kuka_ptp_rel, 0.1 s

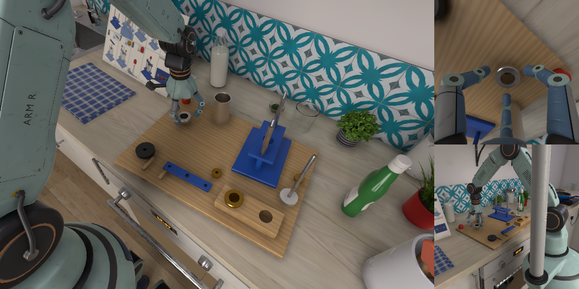R joints -13 28 103 -2 44 0, 476 113 65, 0 0 -100, 97 25 0, 66, tips 0 -40 147, 36 21 147, -35 21 146. Torso joints 300. Base. Camera 72 -299 590, 54 36 -77, 60 -80 5

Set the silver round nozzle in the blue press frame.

PTP_REL {A1 0.00, A2 0.35, A3 -0.04, A4 -0.01, A5 -0.29, A6 0.02}
GRIP(57.3)
SET_thumb({thumb_x 0.0, thumb_y 1.9, thumb_z 0.0})
SET_index({index_x -1.4, index_y -1.2, index_z 0.0})
SET_middle({middle_x 1.4, middle_y -0.7, middle_z 0.0})
